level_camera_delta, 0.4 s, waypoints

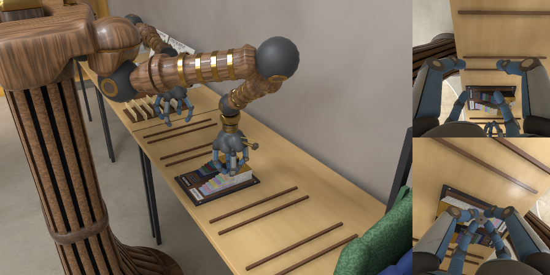R 63 815 1177, 0 100 0, -99 0 -13, 23, tips 0 -21 179, 21 1 178, 0 22 179, -22 0 179. L -175 723 1479, 0 100 0, 29 0 96, 100, tips 0 60 179, 60 0 179, 0 -60 179, -60 0 179. Base. Camera 928, -2 49 87, 100 4 0

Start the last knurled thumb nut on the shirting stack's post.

R530500541501432499485t500509496i489500494m499486493r512499495 L500500500500500500501t500500500i500500500m500500500r500499500 B500500500
